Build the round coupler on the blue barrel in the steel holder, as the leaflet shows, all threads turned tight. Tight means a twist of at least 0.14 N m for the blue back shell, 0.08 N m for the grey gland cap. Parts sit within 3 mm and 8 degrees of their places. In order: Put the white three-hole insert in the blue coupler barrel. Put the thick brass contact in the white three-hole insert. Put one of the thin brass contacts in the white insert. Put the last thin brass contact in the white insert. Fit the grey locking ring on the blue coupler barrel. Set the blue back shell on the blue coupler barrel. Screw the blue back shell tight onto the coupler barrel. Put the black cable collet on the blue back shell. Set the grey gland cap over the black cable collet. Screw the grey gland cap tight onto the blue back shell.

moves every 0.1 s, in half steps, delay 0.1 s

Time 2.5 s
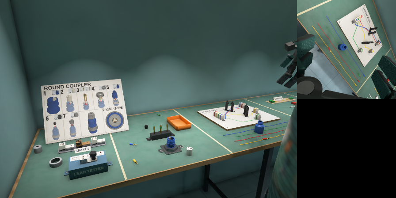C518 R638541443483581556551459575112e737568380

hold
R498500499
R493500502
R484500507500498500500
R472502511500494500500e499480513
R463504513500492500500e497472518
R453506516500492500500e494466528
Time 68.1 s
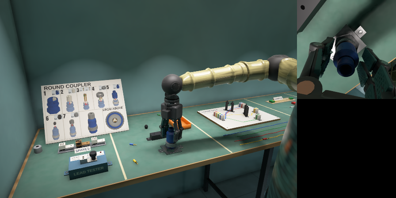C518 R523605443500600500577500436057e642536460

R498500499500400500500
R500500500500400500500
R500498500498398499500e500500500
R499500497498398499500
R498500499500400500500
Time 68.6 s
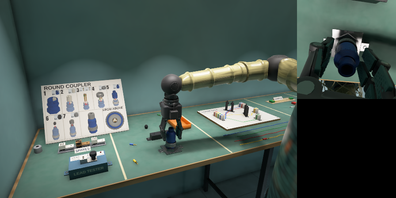C518 R523605443500600500596500526057e641536461

R500498500500400500500e500504500
R501500498498398499500
R500500500498398499500
R498498499500398500500e500500500
R498498499500398500500
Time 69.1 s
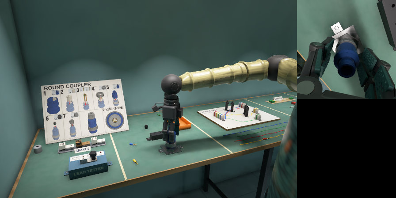C518 R523605444500600500533500594057e641536461

R500500500498400499500
R500500500498400499500e500500500
R501500498498398499500
R500500500500398500500e500508500
R498498499500400500500
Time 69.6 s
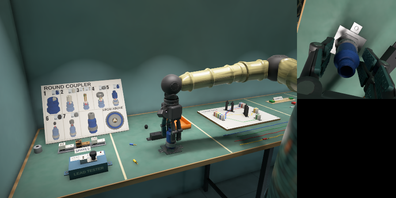C518 R523605444500600500441500581057e641536461

R498500499498400499500
R498500499498398499500e502502501
R500500500500398500500
R501500498500400500500
R501498498498400499500e500502500
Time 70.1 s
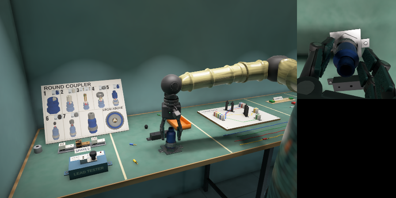C518 R523605444500600500400500497057e641536461

R498498499498398499500
R498500499500398500500
R500498500500400500460e500498500
R501498498500430500460
R500500500500470500460
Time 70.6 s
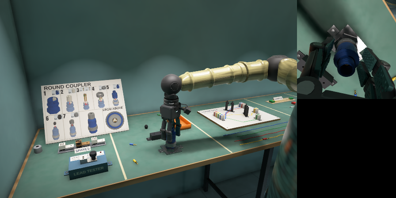C518 R523605444500600500443500418051e641536461

R498500499500494500460
R498500499500502500490
R498502499500532500490
R500502500500572500490e500508500
R500502500502596501500
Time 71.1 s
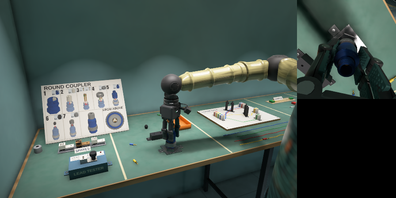C518 R523605444500600500434500425039e641536461

R500502500502602501500
R500502500500602500500
R498502499502602501500e500502500
R498502499502602501500
R500502500502602501500e498502499
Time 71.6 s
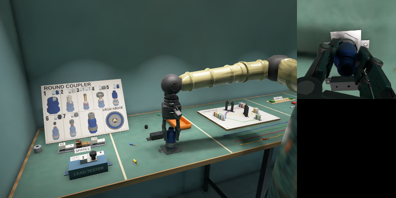C518 R523605443500600500401500511039e641536461

R500502500502602501500
R500502500502602501500e500506500
R500502500502602501500
R500502500500602500500
R498502499500602500500e500504500
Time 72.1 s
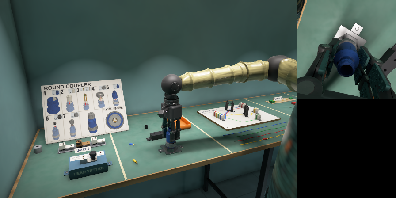C518 R523605443500600500453500588039e641536461

R498502499503600499500
R500502500503600499500
R500502500502602501500e498498499
R500502500502602501500
R500502500502602501500e500504500
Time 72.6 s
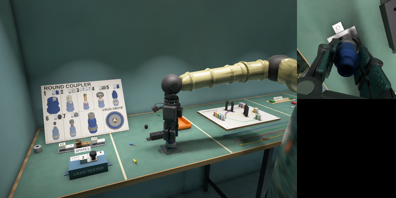C518 R523605443500600500546500589039e641536461

R500502500501602498500
R500502500501602498500
R500502500503600499500e502500501
R501502498502600501500
R500502500500602500500e500504500
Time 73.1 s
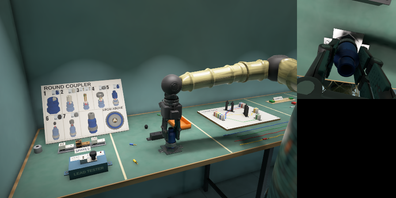C518 R523605443500600500599500513039e641536461

R500502500501602498500
R501502498501602498500
R501502498501582498500e496504500
R501502498500542500500
hold
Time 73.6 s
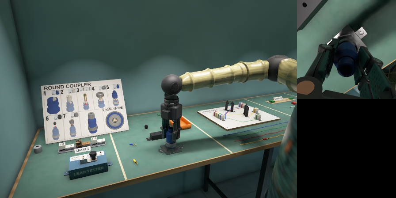C518 R523605443500600500575501434039e641536461

hold
R498502499499498497518
hold
R501502498
R501500498500500500500
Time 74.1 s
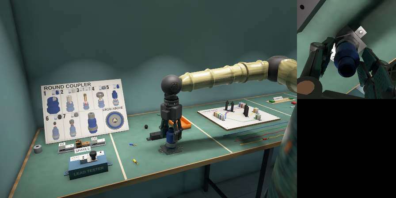C518 R523605443500600500574500433057e641537461

hold
R498498499
hold
hold
R500498500500456500500
R500498500500414500500
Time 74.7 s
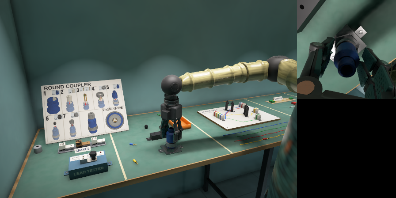C518 R523605443500600500577500436057e641537461

R500500500500400500500e500504500
R501500498500400500500
R501500498498398499500
R498500499498398499500e500500500
R498498499500398500500
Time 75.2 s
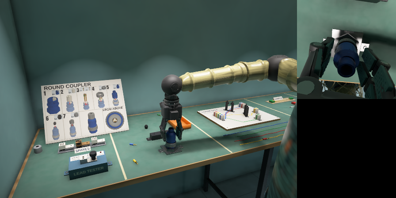C518 R523605443500600500596500526057e641536461

R500498500500400500500e500504500
R500498500500400500500
R499502497498398499500
R498500499498398499500e502504501
R500498500500400500500
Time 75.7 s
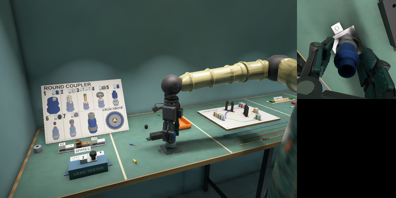C518 R523605443500600500533500594057e641536461

R500500500500400500500
R498498499500398500500e500502500
R498498499500398500500
R501500498498398499500
R500498500498398499500e500500500
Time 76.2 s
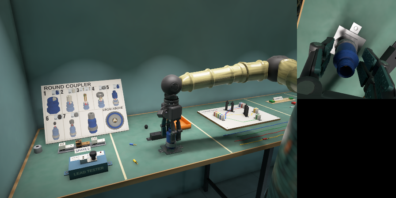C518 R523605444500600500441500581057e641536461

R500500500500400500500
R500500500500400500500e500504500
R499498497500398500500
R499500497498398499500
R498500499498400499500e496502500
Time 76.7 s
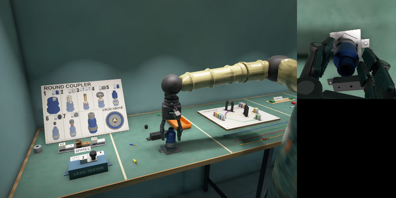C518 R523605443500600500400500497057e641536461

R500500500500400500500
R500500500500398500500e500502500
R501498498500400500460
R499498497500430500460
R498498499500470500460
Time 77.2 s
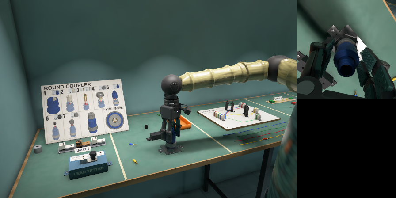C518 R523605444500600500442500418049e641536461

R500500500500494500490
R500500500500502500490
R500500500500532500490e500506500
R500502500501572498500
R498502499502596501500
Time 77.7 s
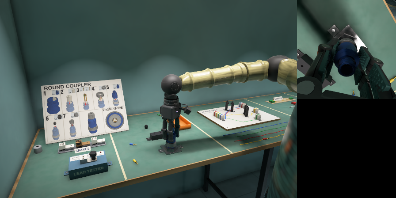C518 R523605444500600500434500425039e641536461

R498502499502602501500e500504500
R500502500502602501500
R500502500500602500500
R498502499500602500500e500500500
R498502499503602499500
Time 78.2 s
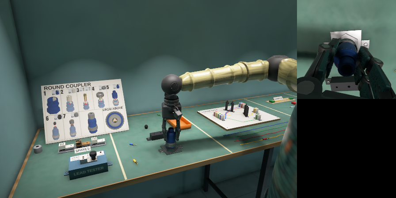C518 R523605444500600499401500511039e641536461

R498502499502602501500e500502500
R498502499502602501500
R500502500502600501500e500504500
R500502500502600501500
R500502500502602501500
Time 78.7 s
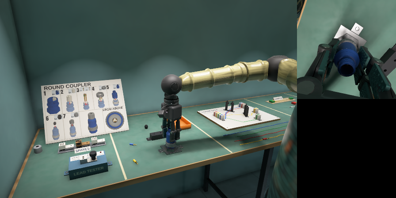C518 R523605444500600500452500588039e641536461

R498502499500602500500e502506501
R498502499500602500500
R498502499502602501500
R500502500502602501500e498504499
R500502500502600501500
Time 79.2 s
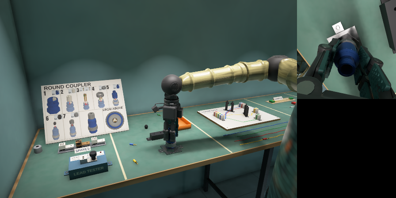C518 R523605443500600500546500589039e641536461

R500502500500600500500
R500502500500602500500
R498502499503602499500e497504501
R501502498503602499500
R500502500500602500500
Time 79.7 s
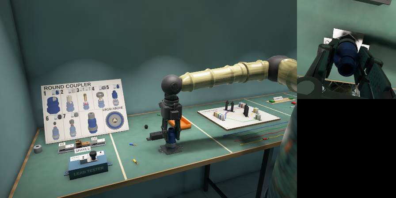C518 R523605443500600500599500513039e641536461

R500502500500602500500e500502500
R501502498500604500500
R501502498500586500500
R501502498500546500500
hold
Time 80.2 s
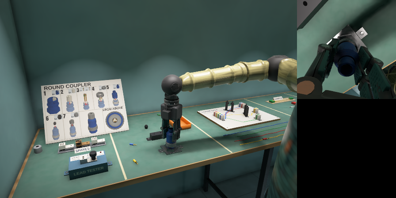C518 R523605443499600500577501436039e641536461

hold
R501502498500504500518
hold
hold
hold
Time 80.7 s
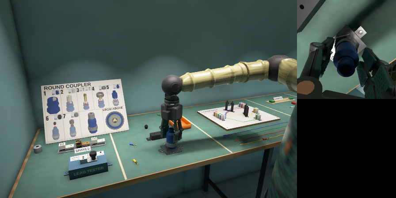C518 R523605443499600500574501433057e642536460

hold
hold
hold
hold
hold
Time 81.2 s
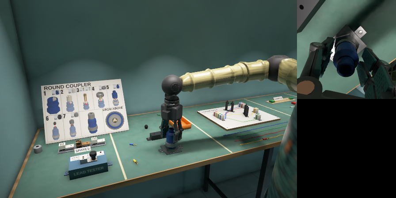C518 R523605443499600500574501433057e642536460

R498500499
hold
hold
hold
R500476500501500498489
R500452500e498486499
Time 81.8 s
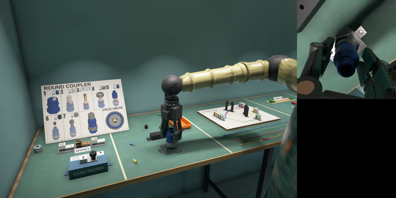C518 R523605443499600500574501433057e641536461

R499434497e503484499
R497428503500496500500
R483436528507484505500
R465452557513470510500
R454476579524454511500
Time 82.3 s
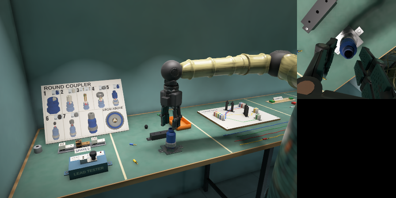C518 R522589446498600503578503437046e641530460

R448496589532442512500
R447508593536436512500e495514502
R447512591541434510500
R449518587547434505500
R449518587551436502500
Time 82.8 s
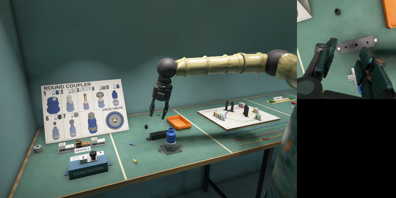C518 R509588470481595526597522489046e639530461

R449526587552440499500
R452536584551444496500
R458546574547452495500e486528503
R467552558539462494500e486530503
R478552534527474496500e490528503
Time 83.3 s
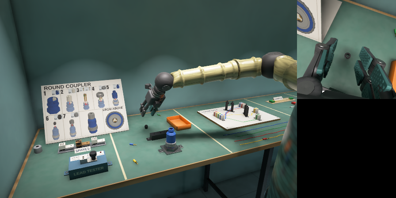C518 R496596493463578550587510548046e635534461

R490542515518484498500
R499528502
R501510498504498501500
hold
hold
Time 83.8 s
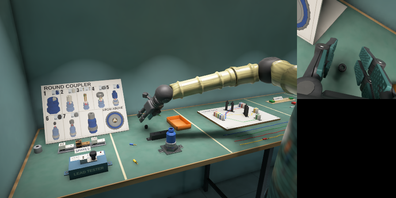C518 R493605498457571556580500560046e634538462

R502516501500500500486
R503530503
R503530503
R502520501
R501516498
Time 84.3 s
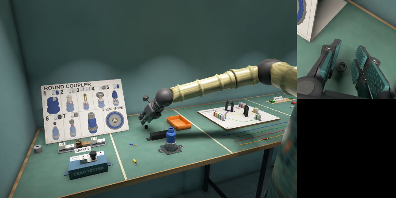C518 R493610499457571556580500560032e634540462

R499514497
R500510500
R500504500
hold
hold
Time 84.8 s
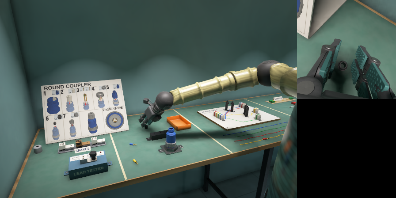C518 R493613499457571556580500560032e634542462

R500498500500500500482
hold
hold
R499500497
R499490497
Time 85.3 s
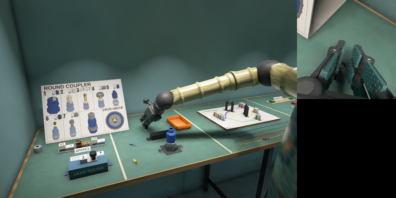C518 R494613499457571556580500560016e634541462

R501472498
R504450491
R508430479
R515422461501498498500
R524424443501496498500e539476494
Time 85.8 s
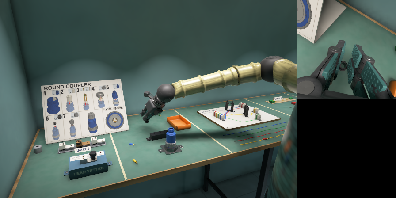C518 R495601496457571556580500560016e636537461

R532434429
R537446422500498500500
R538456414498496499500
R537462409
R540470408500498500500
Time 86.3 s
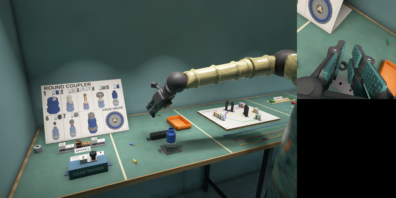C518 R505585475456571555578500563016e647530459

R541478406500498500500
R541486411498498499500e524500492
R536492419498498499500e519504495
R527502435
R519514456500498500500
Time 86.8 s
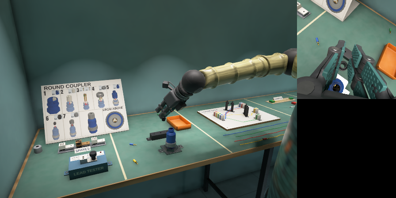C518 R515580452454571554576500565016e655529457

R510518474
hold
hold
hold
R501500498
hold
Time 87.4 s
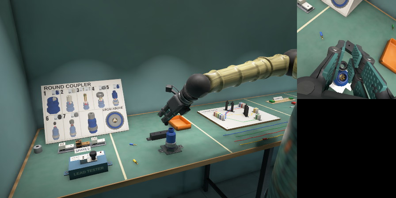C518 R517583447454571554576500565016e656530457

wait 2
R501500498
hold
R500500500
hold
R501500498
R514502492
R527506487
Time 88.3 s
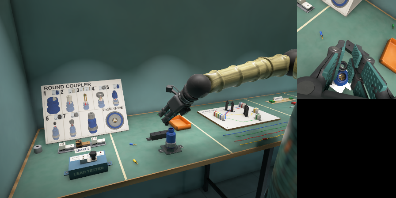C518 R518583447454571554576500565016e656530457

R524510488
R513514494
R503514497
R501514498
R500512500
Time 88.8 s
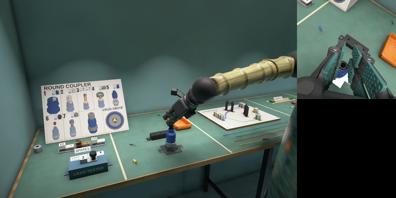C518 R522586445454571554576500565016e660531455

R500512500
hold
hold
hold
R498500499
hold
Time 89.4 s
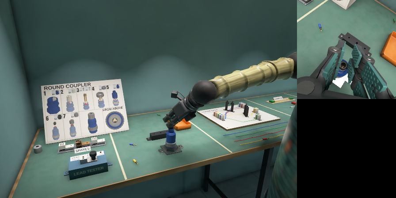C518 R522589445454571554576500565016e660532456

R498498499
hold
hold
R498500499
hold
hold
R498498499500500500514
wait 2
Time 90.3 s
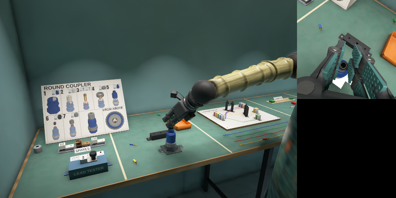C518 R522588445454571554576500565023e660532456

hold
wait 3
R492482499498498499529
R477466499499496497500
R445472498500492496500
R413488496498488495500e419484520
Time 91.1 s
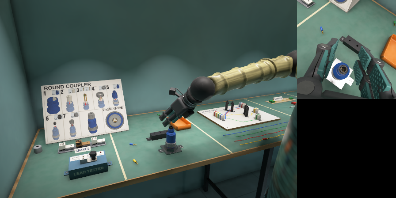C518 R520585445454571552575500566054e658530456

R396494498496484494500e404492521
R394496497496480494500e408488516
R394498495498478495500e408488511
R394502495498478495500
R392502497495476496500
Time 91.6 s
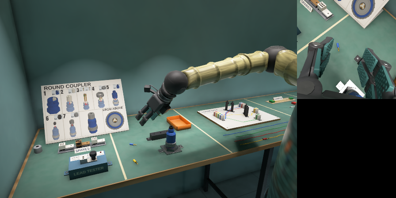C518 R493583445451576543564498577060e633526461

R394504497495474496500
R394504496496472499500
R394504495498472499500
R394504497498472499500e420510495
R394506497498472499500
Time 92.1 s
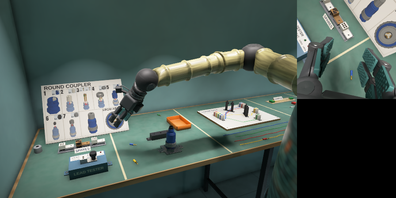C518 R464584444445579527543499590060e609524461

R394508497497470501500
R394508495497470503500
R396508496499472504500
R396510498500472504500e421532482
R394510497500472506500e418542479
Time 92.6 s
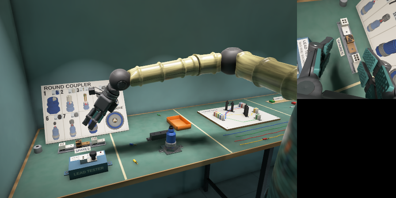C518 R434586443440580509517501599060e586527458

R394512497500472506500
R394512497500474506500
R394514495499474508500
R396518496501476509500
R396520498501478509500
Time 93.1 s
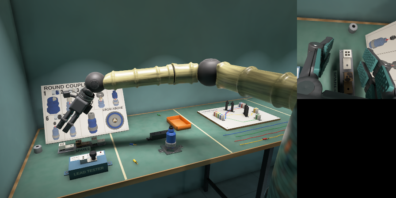C518 R405589442436577492491503600060e562539449

R396522498500480511500
R398526497502482511500
R410532499503484510500
R425536499502488507500
R451540498502492505500
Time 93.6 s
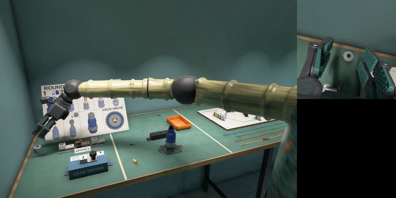C518 R378595442433571479471502596060e534552431

R477538499
R492524503501500503500
hold
hold
hold
